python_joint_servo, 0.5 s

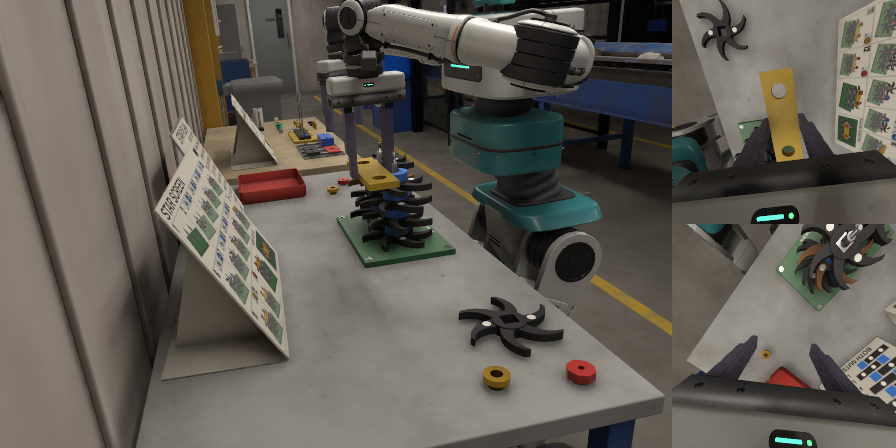R joints 102 54 -83 119 -76 101 -56, 376 -221 1032, 0 -1 -100, 84 54 0, 97. L joints 98 54 -81 107 -81 103 -36, 432 254 1027, -1 0 -100, 100 -1 -1, 52. Torso joints 361. Base. Camera 657 1160 1272, -16 -92 -35, -98 20 -8
right.servo_j([1.776, 0.948, -1.447, 2.081, -1.324, 1.771, -0.978])
right.gripper.move(0.097)
left.servo_j([1.710, 0.940, -1.422, 1.862, -1.406, 1.796, -0.630])
left.gripper.move(0.052)
torso.move(0.361)
base.move(0.000, 0.000, 0.000)

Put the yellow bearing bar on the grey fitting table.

right.servo_j([1.813, 0.576, -1.445, 2.034, -1.273, 1.711, -0.677])
left.servo_j([1.581, 1.064, -1.474, 1.700, -1.552, 1.677, -0.938])
left.gripper.move(0.041)
torso.move(0.360)
